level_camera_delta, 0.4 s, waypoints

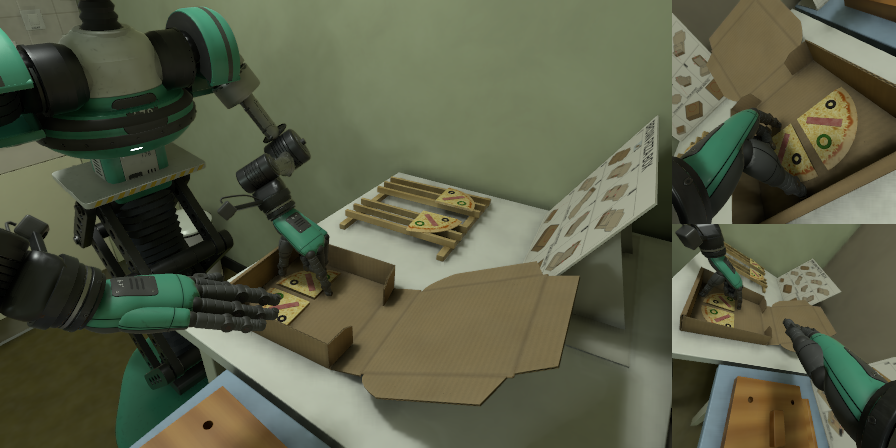R -180 363 352, 15 98 9, 87 -18 46, 28, tips 56 104 74, 26 140 101, 5 153 102, -17 143 101, -40 124 84. L -80 502 652, -1 100 0, -82 -1 57, 69, tips 15 10 124, 15 -103 124, 6 -44 74, -10 -41 66, -21 -39 60. Base. Camera 1317, -2 50 86, 100 4 0

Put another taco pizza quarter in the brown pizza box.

R500500500500500500499t500500500i500503496m500500500r500503496l500501499 L508439501t500500501i501500500m500500500l500500500 B500500500
